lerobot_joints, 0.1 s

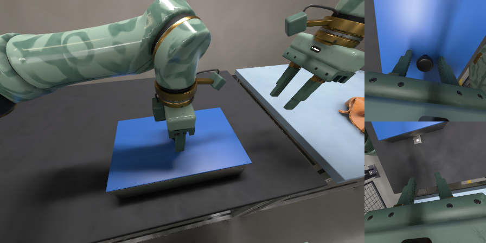R joints 138 73 -92 118 -106 125 -83, 430 -307 147, 0 18 -98, 100 -1 0, 40. L joints 116 5 -81 103 -122 121 -33, 421 -45 78, 2 1 -100, -100 2 -2, 55. Torso joints 166. Base. Camera 227 -16 345, 66 -14 -74, -20 -98 0
{"right_j1.pos": 137.5, "right_j2.pos": 72.6, "right_j3.pos": -92.4, "right_j4.pos": 118.5, "right_j5.pos": -105.8, "right_j6.pos": 125.0, "right_j7.pos": -82.6, "right_grip.pos": 37, "left_j1.pos": 116.1, "left_j2.pos": 4.9, "left_j3.pos": -80.9, "left_j4.pos": 103.0, "left_j5.pos": -121.9, "left_j6.pos": 121.4, "left_j7.pos": -33.4, "left_grip.pos": 50, "t1.pos": 165.5, "forward.pos": 0.0, "left.pos": 0.0, "turn_left.pos": 0.0}

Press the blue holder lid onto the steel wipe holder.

{"right_j1.pos": 137.5, "right_j2.pos": 72.7, "right_j3.pos": -92.4, "right_j4.pos": 118.5, "right_j5.pos": -105.8, "right_j6.pos": 125.0, "right_j7.pos": -82.5, "right_grip.pos": 37, "left_j1.pos": 118.3, "left_j2.pos": 4.9, "left_j3.pos": -80.0, "left_j4.pos": 101.7, "left_j5.pos": -120.2, "left_j6.pos": 122.7, "left_j7.pos": -34.9, "left_grip.pos": 50, "t1.pos": 165.7, "forward.pos": 0.0, "left.pos": 0.1, "turn_left.pos": 0.0}
